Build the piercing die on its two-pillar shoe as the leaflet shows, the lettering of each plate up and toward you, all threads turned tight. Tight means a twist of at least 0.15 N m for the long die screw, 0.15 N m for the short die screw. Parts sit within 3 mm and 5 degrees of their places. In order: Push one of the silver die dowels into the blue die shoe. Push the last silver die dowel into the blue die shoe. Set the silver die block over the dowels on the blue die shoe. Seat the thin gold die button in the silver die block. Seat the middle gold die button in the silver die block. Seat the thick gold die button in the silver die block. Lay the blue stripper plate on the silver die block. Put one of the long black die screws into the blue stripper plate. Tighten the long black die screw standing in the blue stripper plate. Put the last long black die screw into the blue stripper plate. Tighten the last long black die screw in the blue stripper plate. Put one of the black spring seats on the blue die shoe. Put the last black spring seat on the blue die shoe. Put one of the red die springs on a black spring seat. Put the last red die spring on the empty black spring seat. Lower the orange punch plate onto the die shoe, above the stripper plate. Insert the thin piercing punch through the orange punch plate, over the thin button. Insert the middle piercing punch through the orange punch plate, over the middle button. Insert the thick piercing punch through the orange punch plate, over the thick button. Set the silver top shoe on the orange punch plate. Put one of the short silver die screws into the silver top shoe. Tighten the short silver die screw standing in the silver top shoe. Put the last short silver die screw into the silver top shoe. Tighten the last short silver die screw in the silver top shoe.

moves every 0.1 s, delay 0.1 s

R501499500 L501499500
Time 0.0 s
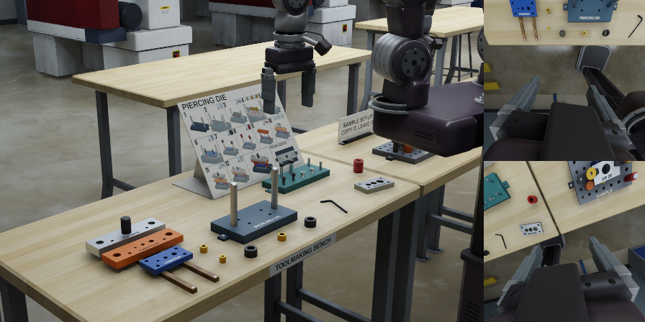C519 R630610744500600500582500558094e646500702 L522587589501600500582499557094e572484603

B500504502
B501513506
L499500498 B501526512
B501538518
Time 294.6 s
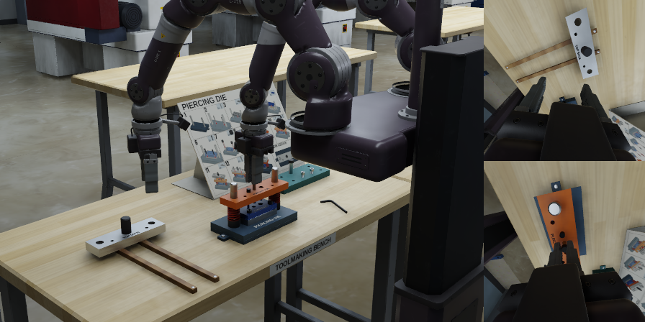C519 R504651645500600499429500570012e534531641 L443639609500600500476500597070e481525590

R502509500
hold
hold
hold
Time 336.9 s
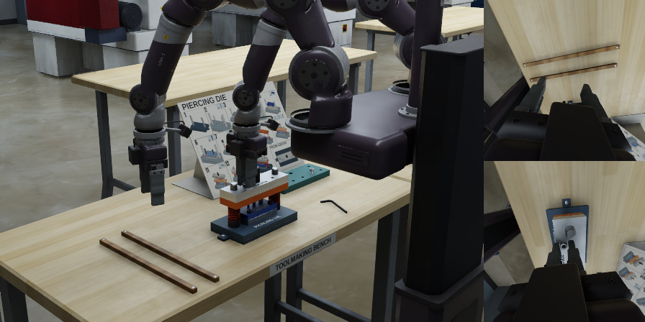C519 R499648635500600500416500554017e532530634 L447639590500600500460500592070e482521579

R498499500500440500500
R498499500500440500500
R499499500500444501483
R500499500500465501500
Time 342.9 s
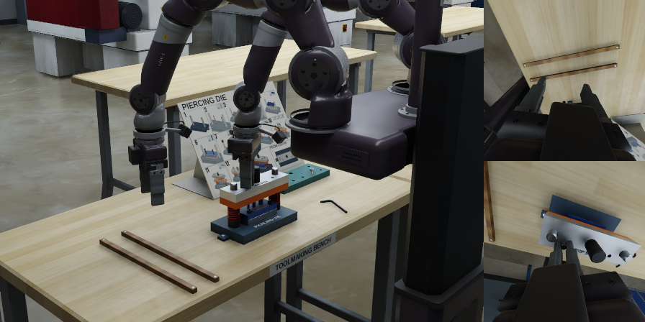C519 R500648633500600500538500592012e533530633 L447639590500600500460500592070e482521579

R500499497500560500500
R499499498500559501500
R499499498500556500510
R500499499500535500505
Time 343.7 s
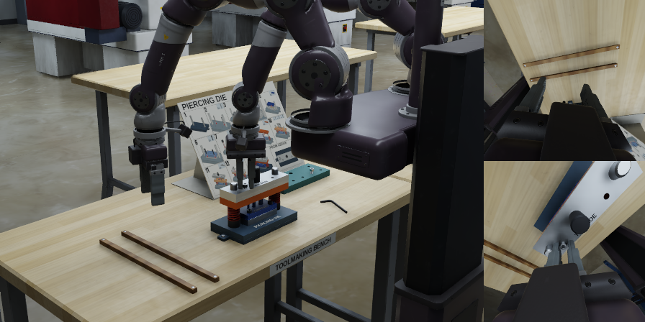C519 R499648632500600500600500508017e533530632 L447639590500600500460500592070e482521579

hold
hold
R502499500500475500500
R503499501500450500500
R504499502500441500500
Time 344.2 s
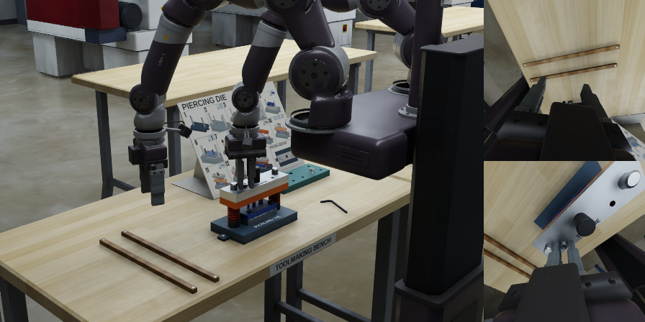C519 R499648632500600500595500533017e533530632 L447639590500600500460500592070e482521579

R504499502500440500500
R503499502500440500500
R503499503500440500500
R502500503500440500500
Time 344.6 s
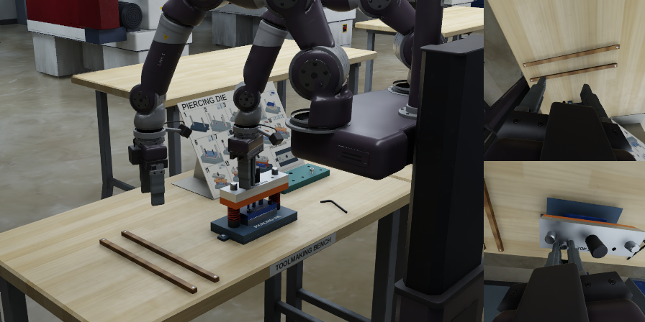C519 R500648633500600500534500594017e533530633 L447639590500600500460500592070e482521579

R501500503500440500500
R501499503500440500500
R500499503500440500500
R499499502500440500500
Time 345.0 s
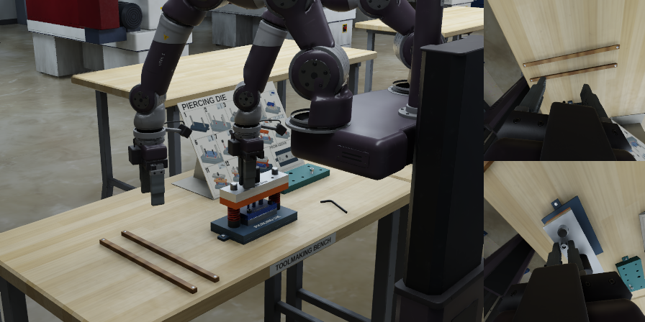C519 R499649634500600500448500585017e533530633 L447639590500600500460500592070e482521579

R499499502500440500500
R499499501500440500500
R499499501500440500500
R499499500500440501500
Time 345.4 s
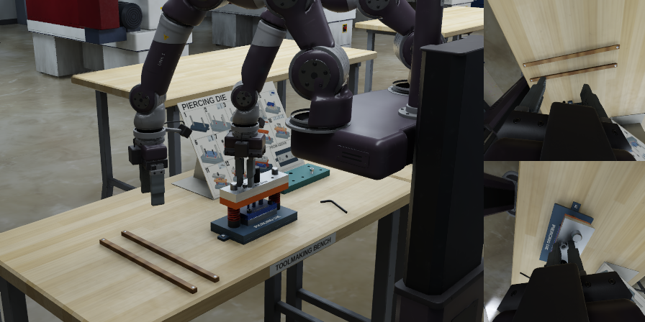C519 R498648635500600500401500513017e533531634 L447639590500600500460500592070e482521579

R499499499500444501484
R500499499500464500500
hold
R501500500
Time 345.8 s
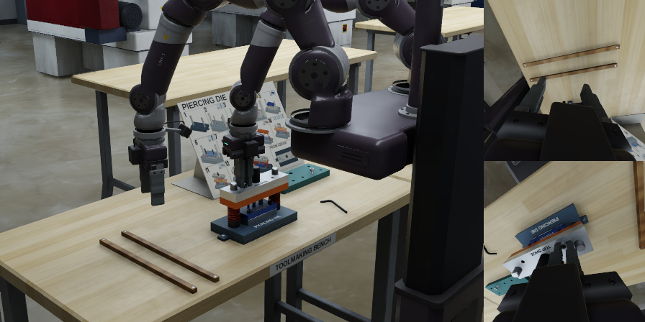C519 R498648635500600500413500450012e533531634 L447639590500600500460500592070e482521579

R501500500500504500500
R502500500500525500500
R504500501500548500500
R504500500501558500500
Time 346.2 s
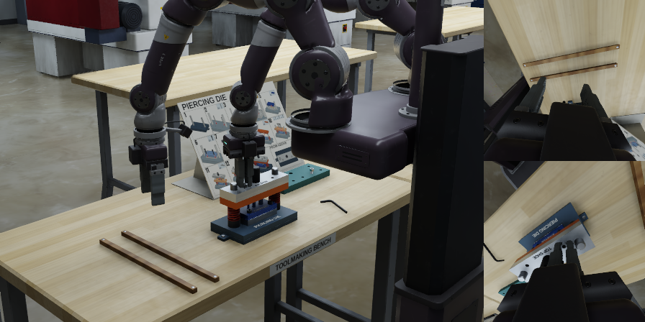C519 R498648635500600500404500473012e533531634 L447639590500600500460500592070e482521579

R504500500501560500500
R504500499500560500500
R504500498500560500500
R503500498500560501500
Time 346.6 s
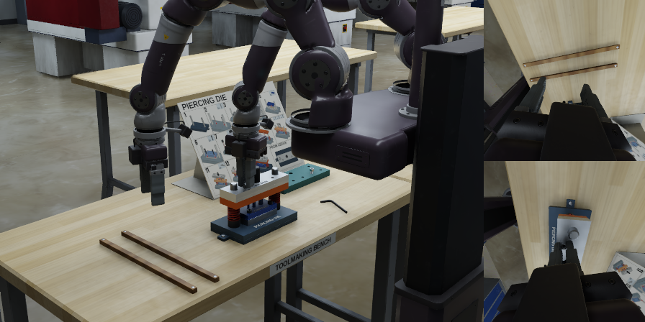C519 R499648635500600500418500558012e533531634 L447639590500600500460500592070e482521579

R503500497500560501500
R502499497500560500500
R501499497500560500500
R501500497500560500500
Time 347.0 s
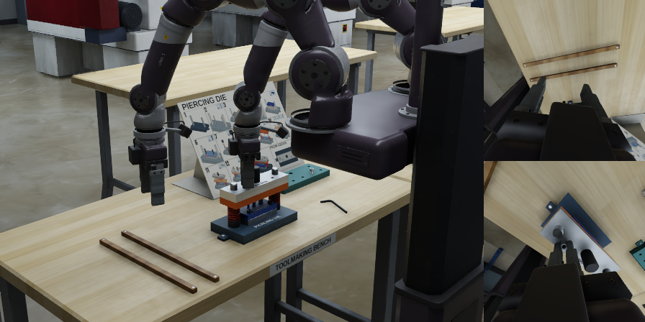C519 R500649634500600500494500600012e533530633 L447639590500600500460500592070e482521579

R500500497500560501500
R499499497500560501500
R499499498500560501500
R498499498500560501500
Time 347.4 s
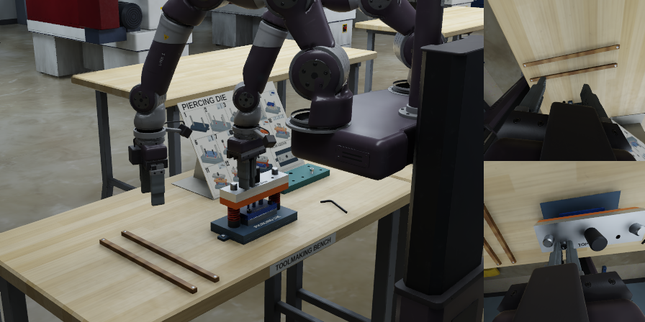C519 R499649633500600500574500567012e533531632 L447639590500600500460500592070e482521579

R498499499500556501510
R499499500500535501505
R501500500500509500500
R502500500500477500500
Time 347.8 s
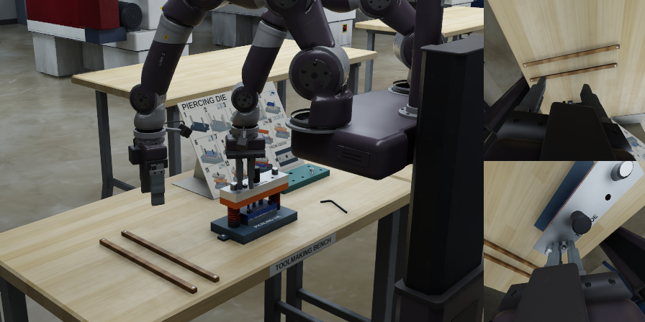C519 R498649632500600500600500509017e533531632 L447639590500600500460500592070e482521579

R504499501500452500500
R505499502500441500500
R504499502500440500500
R503499502500440500500
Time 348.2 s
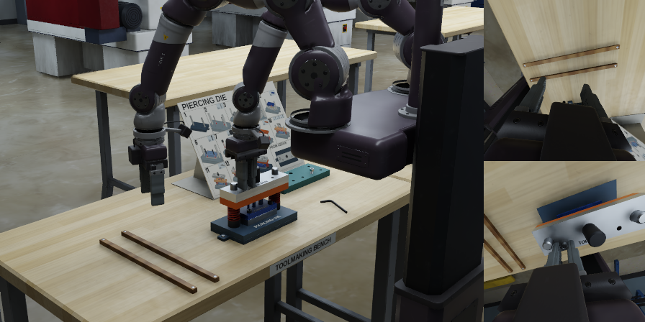C519 R499649633500600500571500570017e533531632 L447639590500600500460500592070e482521579

R503499503499440500500
R502499503500440500500
R501499503500440500500
R501500503500440500500
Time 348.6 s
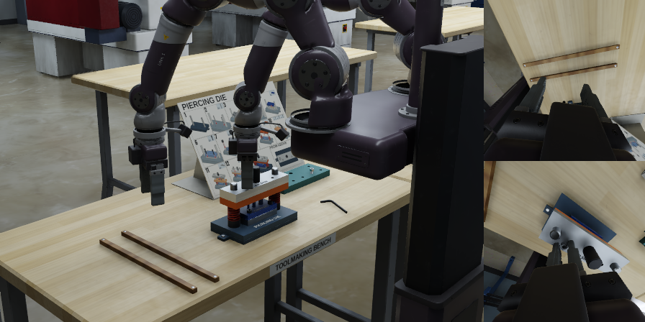C519 R500649634500600500490500599017e533530633 L447639590500600500460500592070e482521579

R500500503500440500500
R500499502500440500500
R499499502500440500500
R498499501500440500500
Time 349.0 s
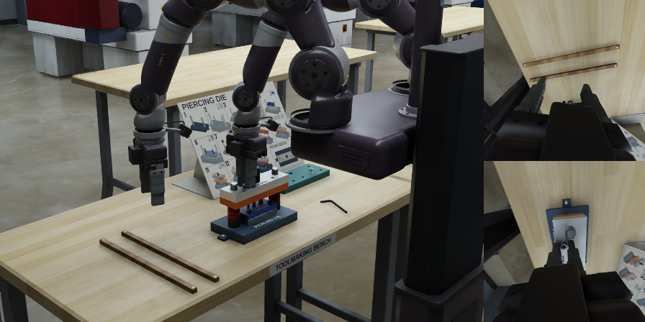C519 R499649635500600500416500554017e533531634 L447639590500600500460500592070e482521579

R498499501500440500500
R499499500500440500500
R499499499500444500484
R500499499500465501500
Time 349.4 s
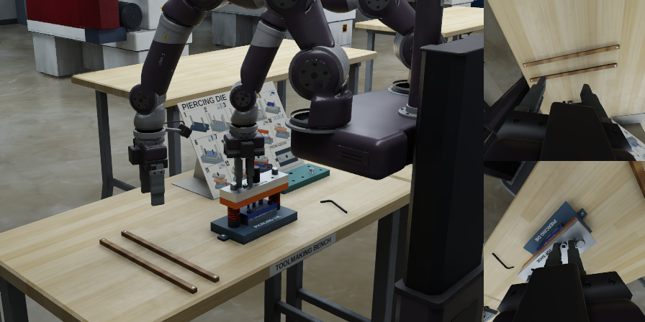C519 R498649635500600500405500469015e533531634 L447639590500600500460500592070e482521579

R501499500500487501500
hold
R502500500500505500500
R503500500500526500500
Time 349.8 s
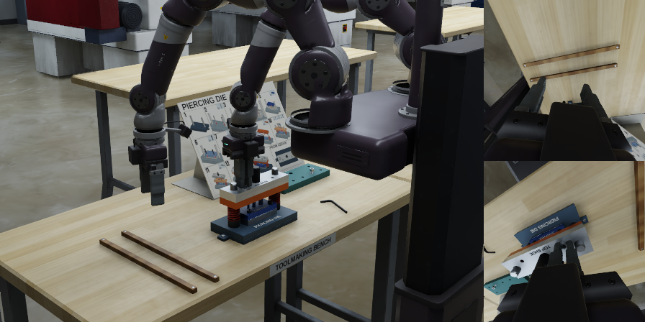C519 R497649635500600500413500450012e533531634 L447639590500600500460500592070e482521579

R504500501500547500500
R504500500500557500500
R504500500500560500500
R504500499500560500500
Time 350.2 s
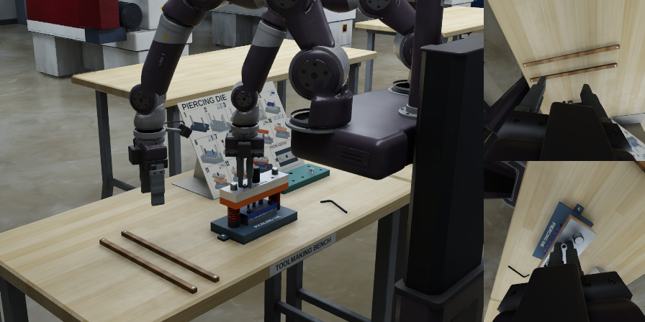C519 R499649635500600500401500517012e533531634 L447639590500600500460500592070e482521579

R504500498500560500500
R503499498500560500500
R503499497500560500500
R502499497500560500500
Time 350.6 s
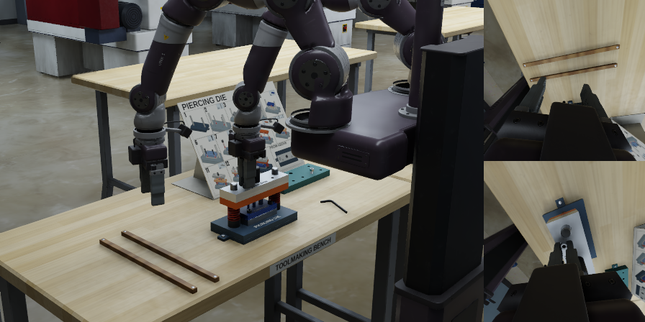C519 R500649634500600500452500587012e533531634 L447639590500600500460500592070e482521579

R501499497500560500500
R501499497500560500500
R500500497500560501500
R499499498500560501500
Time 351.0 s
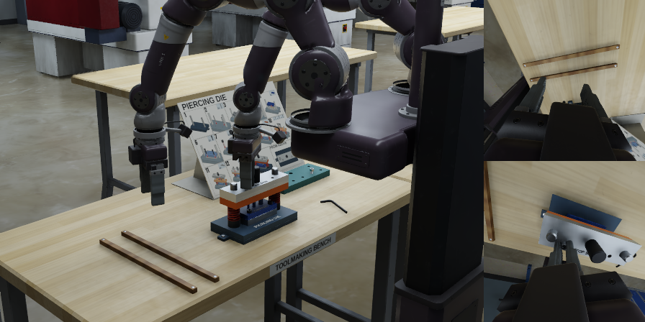C519 R500649633500600500538500593012e533531633 L447639590500600500460500592070e482521579

R499499498500560500500
R499499499500560500500
R498499499501556501510
R499499500501535500505
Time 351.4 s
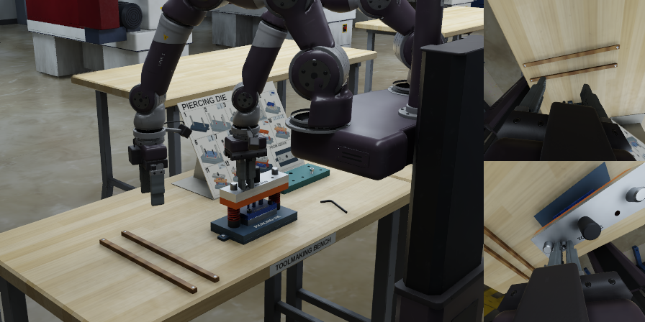C519 R499649632500600500596500529013e533531632 L447639590500600500460500592070e482521579

R500499500500513500500
hold
hold
R500499501500499501500
